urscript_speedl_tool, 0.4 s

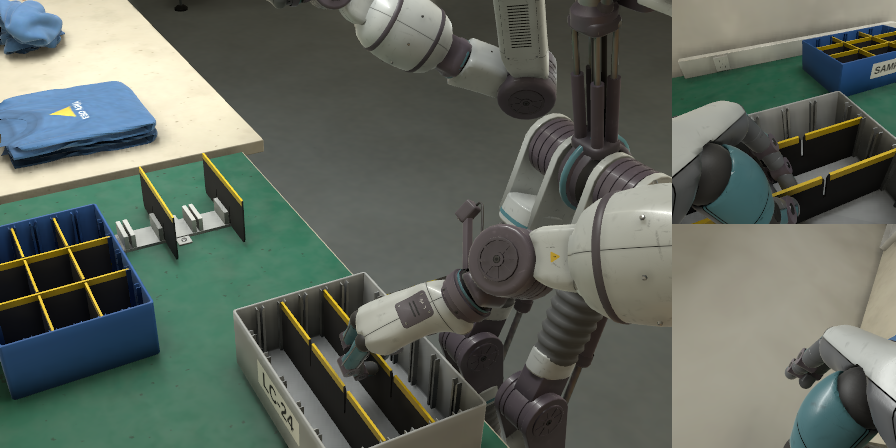R -238 431 1480, -63 -6 -78, -78 0 63, 119, tips 21 -14 152, 30 130 154, 6 130 155. L 55 731 849, -16 90 41, 92 -1 39, 2, tips 23 -48 152, 31 -71 152, 6 -70 150. Camera 812, 0 53 85, 100 0 0

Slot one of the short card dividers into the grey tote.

speedl(in_tool([0.000, 0.000, 0.000, 0.00, 0.00, 0.00]), a=5) # right
rq_move(0) # right
set_thumb([0.000, 0.000, 0.000]) # right
set_index([0.000, 0.000, 0.000]) # right
set_middle([0.000, 0.000, 0.000]) # right
speedl(in_tool([0.065, 0.000, -0.120, 0.00, 0.00, 0.00]), a=5) # left
rq_move(226) # left
set_thumb([-0.002, 0.021, 0.002]) # left
set_index([-0.001, -0.015, 0.004]) # left
set_middle([0.000, -0.016, 0.005]) # left
